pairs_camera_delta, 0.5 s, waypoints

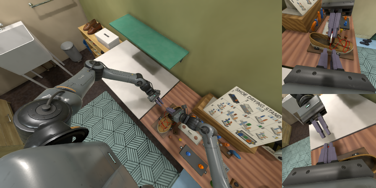R 216 123 745, -54 -29 79, 81 -44 39, 5. L 165 82 780, 65 70 31, -67 71 -21, 15. Base. Camera 922, 0 -41 -91

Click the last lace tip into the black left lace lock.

R: position x=+8 y=+11 z=+4 rotation rx=-14.0 ry=+9.6 rz=+7.2 grip=-4 | L: position x=-29 y=-10 z=+17 rotation rx=+1.5 ry=+0.9 rz=+0.7 | base forward=+0 left=+0 turn_left=+0.0
